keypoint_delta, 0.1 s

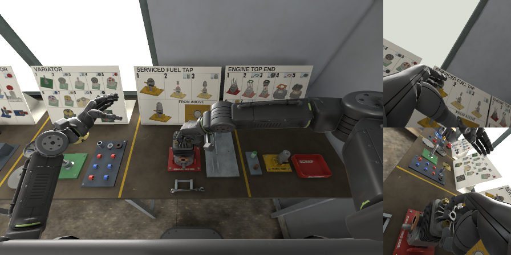R -8 493 303, 0 100 0, -91 0 42, 6, tips 10 26 90, 21 52 93, 5 37 59, -8 34 54, -17 34 48. L -255 378 376, 90 22 38, 35 17 -92, 81, tips 13 10 103, 18 -89 104, 3 -89 105, -11 -90 102, -24 -88 86. Base. Head 0 53. Camera 677, 0 80 60, 100 0 0

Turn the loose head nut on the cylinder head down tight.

R500500500495500502505500497t497505500i501494499m500500500r500500499l500500500 L500500500500500500500500500 B500500500
